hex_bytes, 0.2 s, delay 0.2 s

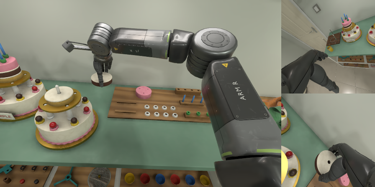R -150 318 528, 0 100 0, -27 0 96, 83, tips 15 -1 125, 21 96 126, 4 97 125, -13 92 122, -28 104 102. L -531 121 24, 0 100 0, 57 0 -82, 96, tips 15 12 123, 21 -106 124, 4 -106 125, -13 -107 122, -28 -104 102. Base. Head -35 30. Camera 476, 5 59 80, 100 -8 0

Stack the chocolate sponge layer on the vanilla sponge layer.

A2B6DF6928138036EA4A28008008008008008008008008008008008008008008007FC7FF802800800800000800800800800800800800800800800800800800800800800800800800800
